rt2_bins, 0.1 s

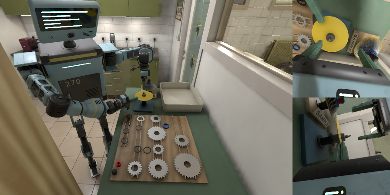R 294 319 108, -2 100 0, -1 0 100, 1. L 257 414 185, 0 1 -100, -82 57 1, 110. Base. Camera 1051 -97 688, -69 46 -55, 55 84 1

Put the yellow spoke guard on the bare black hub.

0 128 128 124 128 128 128 255 136 126 128 128 128 132 0 128 128 128
